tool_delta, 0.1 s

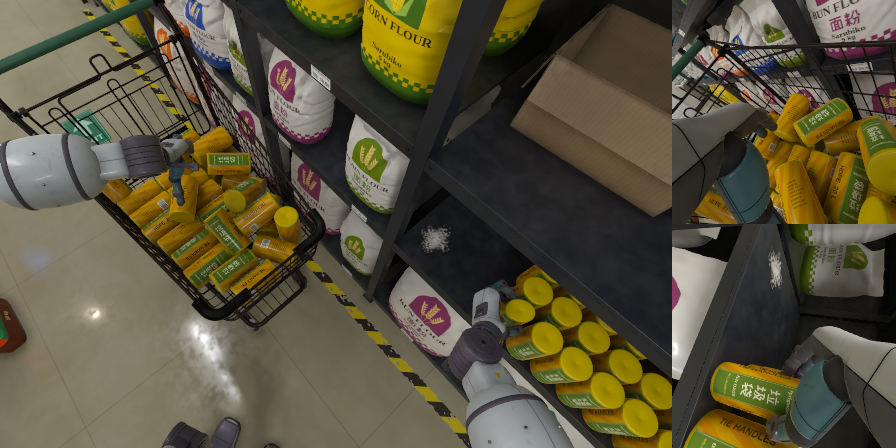R 453 867 196, 84 54 1, -6 6 100, 51, tips 22 21 153, 30 93 155, 6 92 154. L -423 840 583, -11 99 -4, 10 -3 -99, 119, tips 20 33 140, 30 -149 141, 6 -149 142. Base. Camera 1675, 1 89 46, 100 -2 0

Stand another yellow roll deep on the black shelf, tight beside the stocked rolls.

R501500501500500500485t502524495i500483497m499492498 L472496512502515502500t501500500i500500500m500500500 B500500500
